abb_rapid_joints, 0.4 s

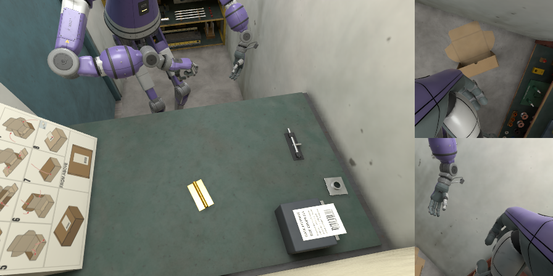R joints 67 50 -82 125 34 -32 11, 358 0 823, 17 22 -96, 31 92 26, 16, tips 17 25 106, 17 69 108, 6 44 74, -10 40 66. L joints 21 51 -33 60 115 -47 65, 318 335 612, 33 -90 -29, 11 -27 96, 50, tips 15 -14 124, 21 -80 125, 4 -79 125, -12 -80 121. Torso joints 437. Base. Camera 1033 -420 1557, -42 32 -85, 63 77 -3
T_ROB_R: MoveAbsJ [67.4,49.9,-82.4,125.0,34.2,-32.3,11.0], vmax, fine, tool0;
T_ROB_R: g_MoveTo 15.9;
T_ROB_R: Set_thumb [17.1,25.3,106.4];
T_ROB_R: Set_index [17.0,68.8,108.0];
T_ROB_R: Set_middle [6.4,43.7,73.8];
T_ROB_R: Set_ring [-10.3,39.8,66.2];
T_ROB_L: MoveAbsJ [20.7,51.2,-33.3,60.4,115.4,-46.6,65.1], vmax, fine, tool0;
T_ROB_L: g_MoveTo 50.0;
T_ROB_L: Set_thumb [14.8,-14.2,123.9];
T_ROB_L: Set_index [21.5,-79.5,125.2];
T_ROB_L: Set_middle [3.7,-78.8,125.3];
T_ROB_L: Set_ring [-12.1,-80.2,121.5];
Set_torso [436.7];
Set_base [0.0,0.0,0.0];

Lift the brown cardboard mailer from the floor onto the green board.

T_ROB_R: MoveAbsJ [66.4,49.8,-80.3,125.5,35.5,-33.4,9.4], vmax, fine, tool0;
T_ROB_R: g_MoveTo 15.7;
T_ROB_R: Set_thumb [17.0,25.5,106.4];
T_ROB_R: Set_index [16.5,68.7,108.0];
T_ROB_R: Set_middle [6.5,43.8,73.7];
T_ROB_L: MoveAbsJ [19.8,50.8,-30.7,61.5,113.6,-46.8,65.6], vmax, fine, tool0;
T_ROB_L: Set_thumb [14.8,-14.8,123.9];
T_ROB_L: Set_index [21.5,-78.8,125.2];
T_ROB_L: Set_middle [3.7,-78.7,124.9];
T_ROB_L: Set_ring [-12.1,-79.5,121.5];
Set_torso [425.7];
